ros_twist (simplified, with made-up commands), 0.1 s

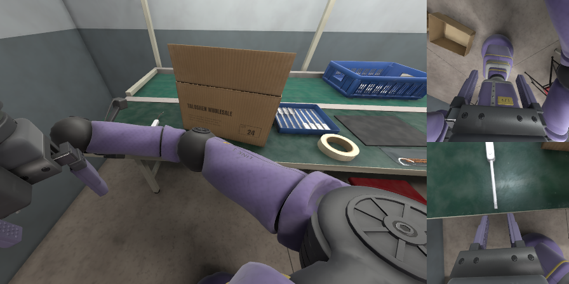R 539 -71 62, 47 -42 -77, -69 -73 -2, 32. L 304 32 210, 0 0 -100, 0 -100 0, 68. Camera 144 -54 368, 55 -48 -69, -66 -75 0

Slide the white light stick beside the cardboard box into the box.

right_twist: {linear: {x: 0.083, y: -0.053, z: -0.117}, angular: {x: 0.00, y: 0.00, z: 0.00}}
right_gripper: {position: 0.028}
left_twist: {linear: {x: 0.000, y: 0.000, z: 0.000}, angular: {x: 0.00, y: 0.00, z: 0.00}}
left_gripper: {position: 0.068}
